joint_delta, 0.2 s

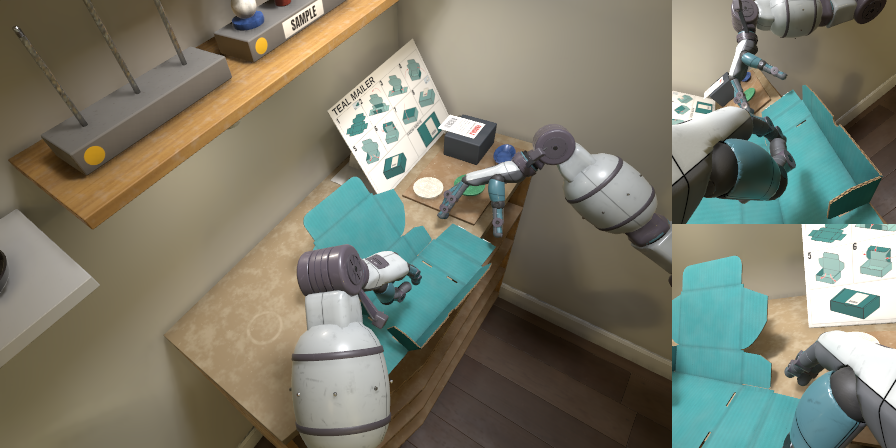R joints 46 28 1 106 64 -84 27, 708 -227 920, -15 67 -72, 99 11 -10, 119, tips 22 -14 152, 30 130 154, 6 130 154. L joints 75 34 -38 102 80 -89 -40, 702 95 968, 7 2 -100, -4 100 1, 0, tips 44 -95 117, 40 -136 150, 7 -50 80. Torso joints 447. Base. Camera 381 412 1722, 54 -39 -74, -70 -70 -14

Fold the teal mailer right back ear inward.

R488478509494480524541500t500500500i500500500m500500500 Lt500500500m500500501 B500500500
